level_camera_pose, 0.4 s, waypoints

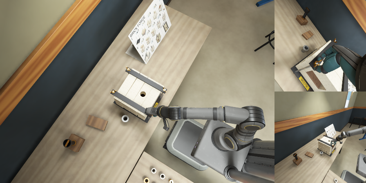R 80 1008 146, 1 100 -1, -94 2 34, 9, tips 9 24 104, 13 55 105, 6 37 62. Base. Camera 1243, 0 96 27, 100 0 0
R520752286501600499406502534009t500500500i500500500m500500500 B500500500

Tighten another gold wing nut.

R519751287500600500445500584000t514504499i499498500m499500500
